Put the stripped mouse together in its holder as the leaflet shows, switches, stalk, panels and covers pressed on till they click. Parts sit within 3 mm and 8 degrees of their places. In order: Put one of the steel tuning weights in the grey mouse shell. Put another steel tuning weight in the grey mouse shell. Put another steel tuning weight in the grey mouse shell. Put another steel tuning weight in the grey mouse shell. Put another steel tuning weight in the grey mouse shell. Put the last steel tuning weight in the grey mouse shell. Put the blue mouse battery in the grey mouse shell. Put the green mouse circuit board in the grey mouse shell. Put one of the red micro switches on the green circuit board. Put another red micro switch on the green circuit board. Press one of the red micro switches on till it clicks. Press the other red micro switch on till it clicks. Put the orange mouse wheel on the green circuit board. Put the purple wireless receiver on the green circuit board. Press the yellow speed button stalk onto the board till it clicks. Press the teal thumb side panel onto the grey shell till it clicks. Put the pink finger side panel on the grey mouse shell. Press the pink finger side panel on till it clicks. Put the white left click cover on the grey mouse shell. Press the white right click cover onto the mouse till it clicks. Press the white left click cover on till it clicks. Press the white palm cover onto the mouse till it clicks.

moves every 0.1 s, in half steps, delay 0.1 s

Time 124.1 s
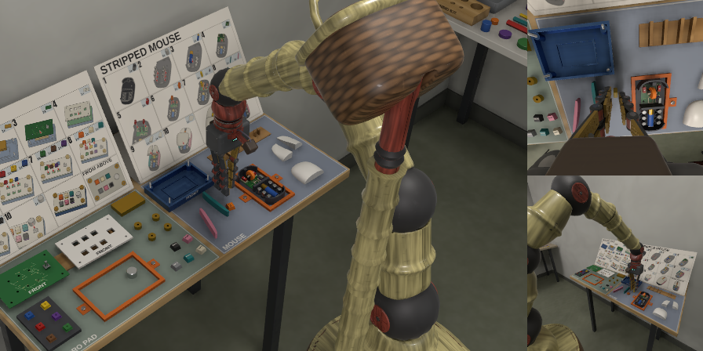C542 R496820603500600501575500566008e546691531

hold
hold
hold
hold
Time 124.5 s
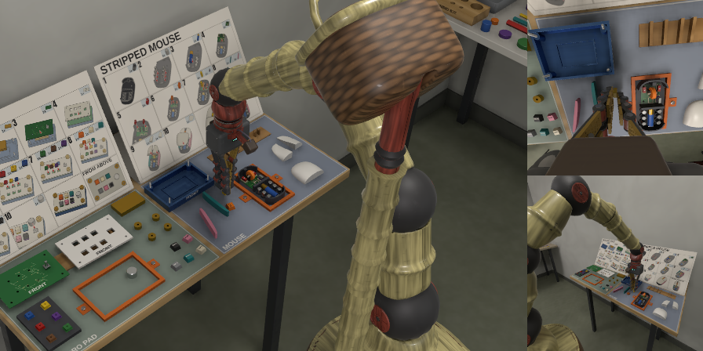C542 R496820603500600501575500566007e546691531

R502482500
R504466501
R515446505500498500500
R530440511500496500500
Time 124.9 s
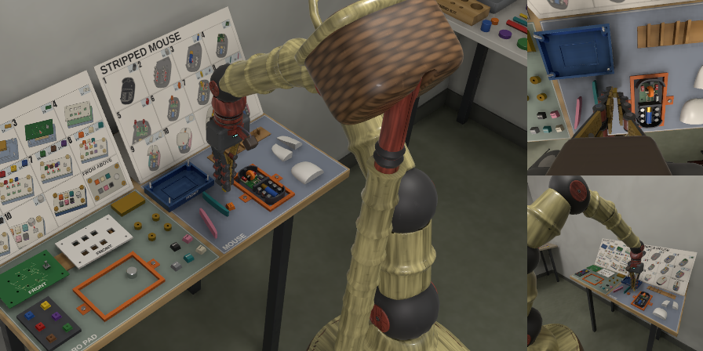C542 R497814603500600501574499567007e548690529

R556450524500494500500
R577470533500494500500
R582494536500494500500
R571510530500496500500
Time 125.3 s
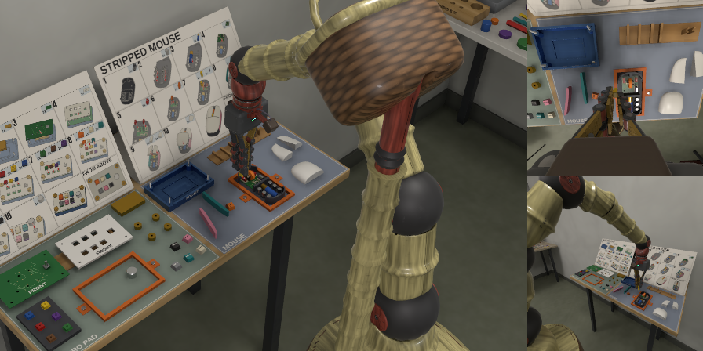C542 R510808609499600501572500570007e555687528

R545530518500496498500
R521538507
R506536499
R502522498
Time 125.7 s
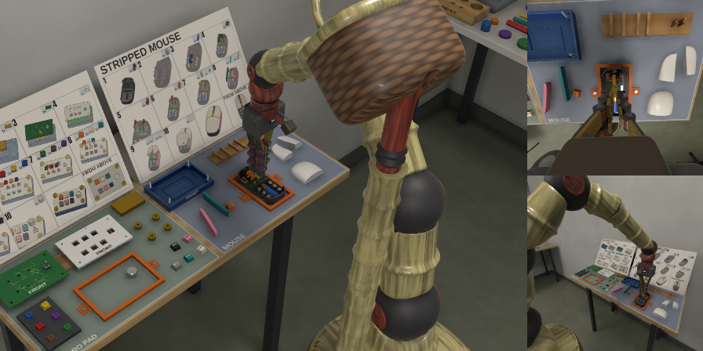C542 R516815612500600501570500571007e555689532

R500508498
hold
hold
hold
hold
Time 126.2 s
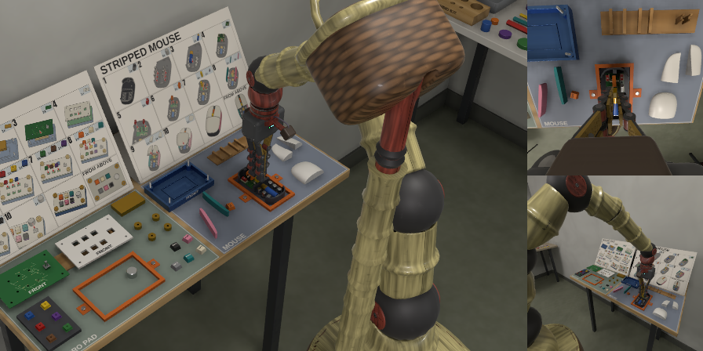C542 R516816612500600501570499571007e555689532

R502498500
R502502500
R502504498
R502504498
R502502498
R502502498
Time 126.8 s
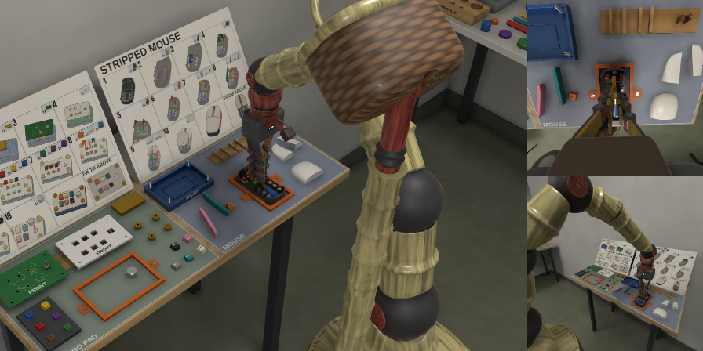C542 R516817612500600501570499571007e555690533

hold
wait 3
R502502500
R502504500
R502508500
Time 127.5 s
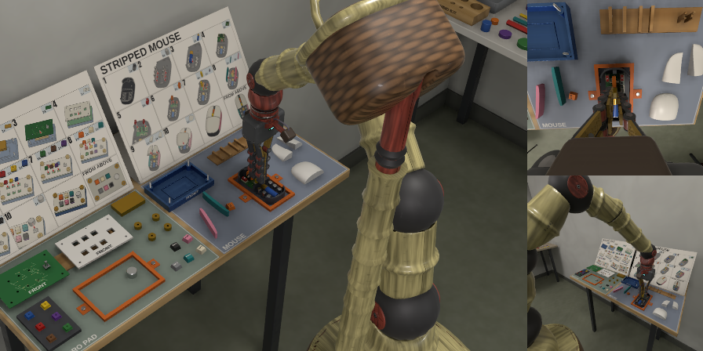C542 R516818612500600501570499571007e555690533

R502510500
R502510500
hold
hold
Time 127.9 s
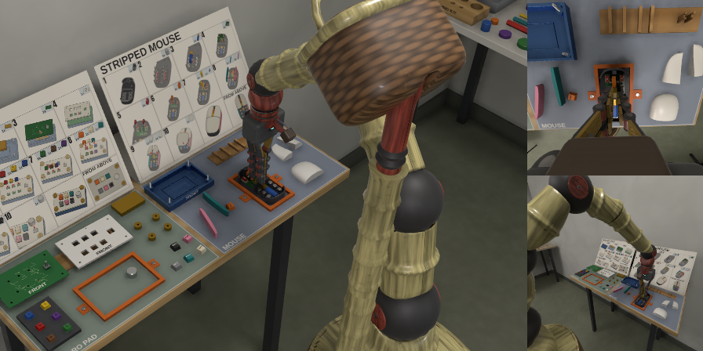C542 R516818612500600501570499571007e554690534

hold
R502504498500502500500
R502498498500502500510
R502496498500500500506
hold
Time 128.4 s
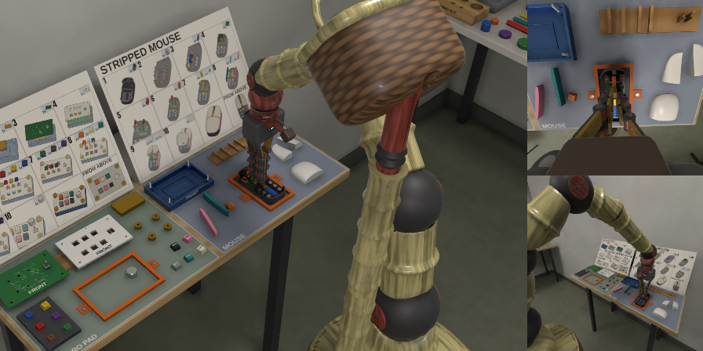C542 R516818612500600501571500571008e555690534

hold
hold
hold
hold
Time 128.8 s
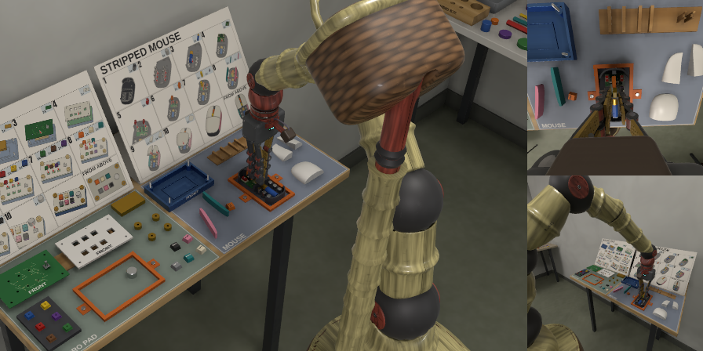C542 R516818612500600501571499571013e555690533

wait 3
R500482498
R495468495500500500505
R476462477
R454468455500502500500
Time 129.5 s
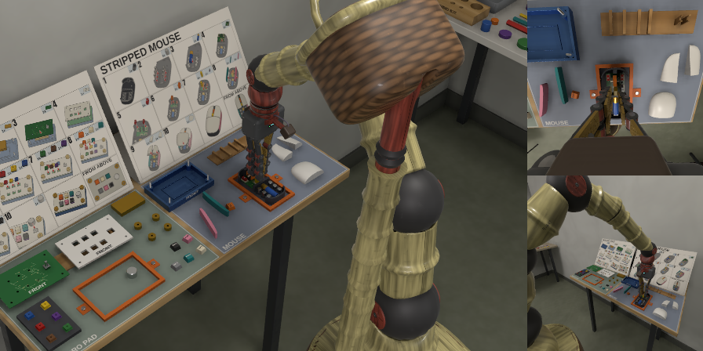C542 R515814611500600501571499571013e555688531

R433480439
R423492430500502500500
R425504431
R433512439500502502500
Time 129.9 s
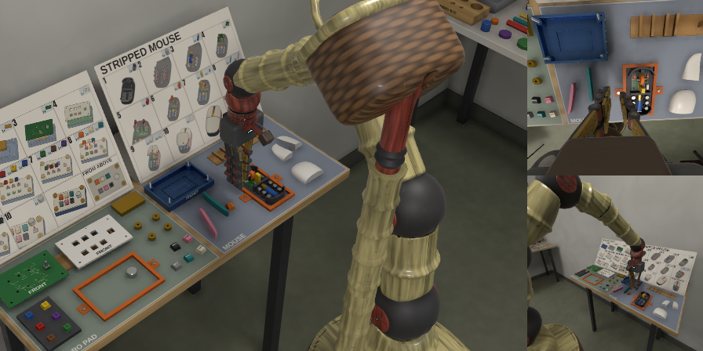C542 R500812598500600501572499570018e550687524

R453522453
R470530469
R487530485
R497524495
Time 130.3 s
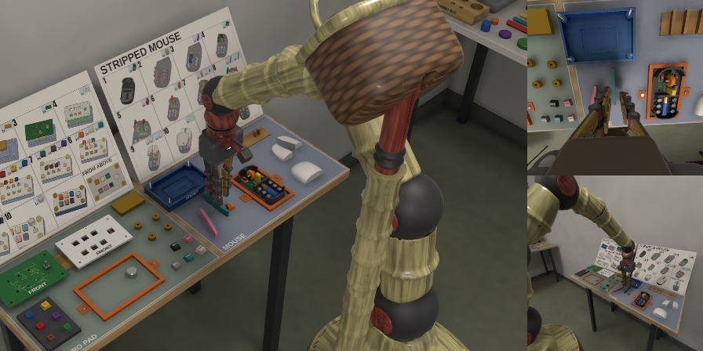C542 R492818591500600501572499569018e546688523

R502510498
hold
R502496498
hold
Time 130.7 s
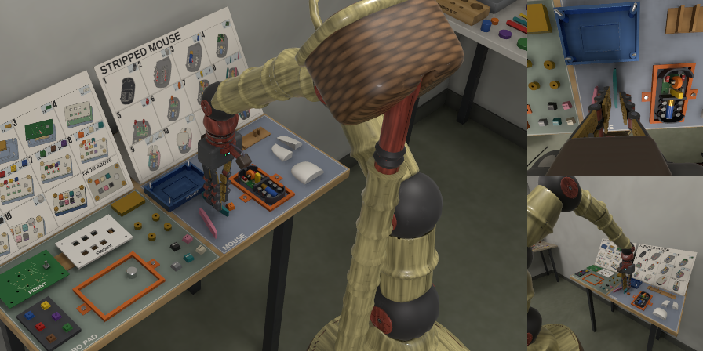C542 R492819591499600501572500569018e546689524

hold
R502502498
R502508498
R502510498
R502506500
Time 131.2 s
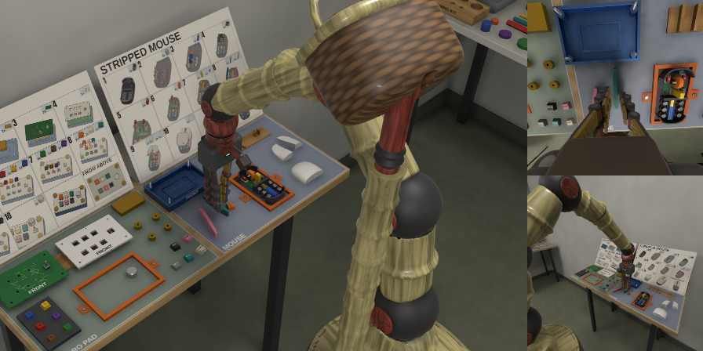C542 R492821591499600501572500569018e545689524

R502502498
hold
R502498498500500500482
hold
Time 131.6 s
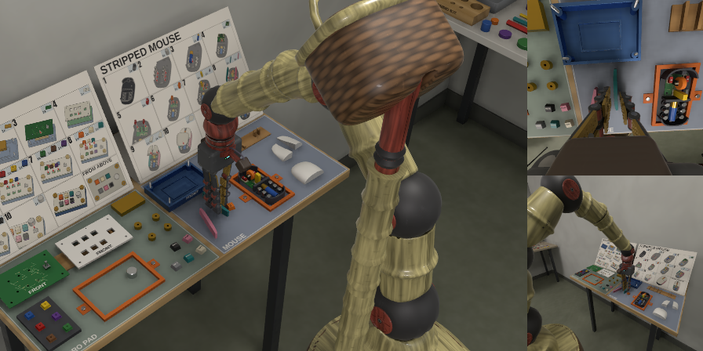C542 R492822591500600501572500569018e545689525

hold
hold
hold
hold
hold
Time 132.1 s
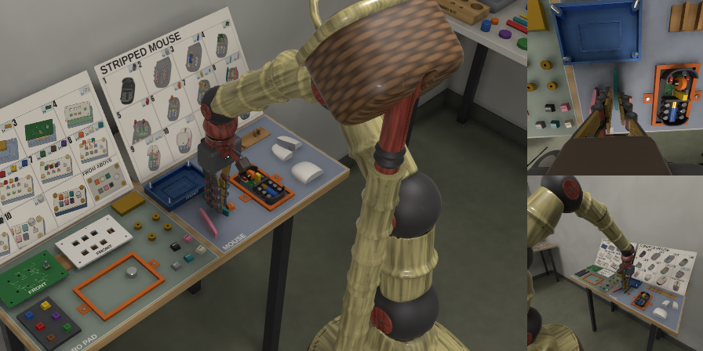C542 R492822591500600501572500569007e545689525

hold
hold
hold
hold
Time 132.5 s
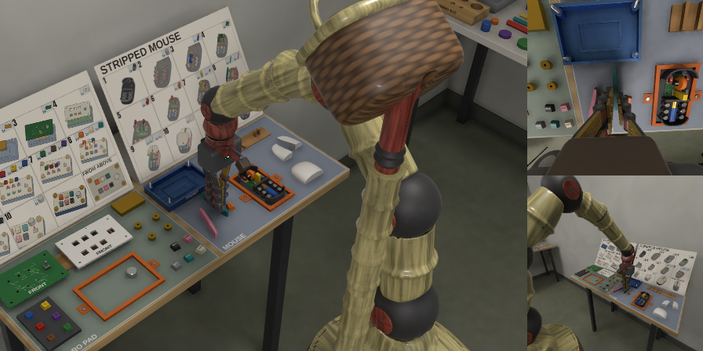C542 R492822591500600501572500569007e545689525

hold
R502480498
R504464501
R513440507
R528432514500500502500
